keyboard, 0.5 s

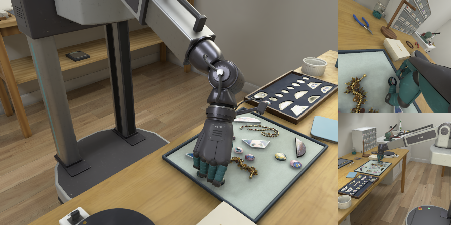R 111 474 468, -1 100 -4, -29 -4 -96, 14, tips 17 25 104, 17 71 105, 6 36 87, -9 32 78, -18 32 70. Base. Camera 1234, 0 53 85, 100 0 0

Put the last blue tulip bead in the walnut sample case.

> f9
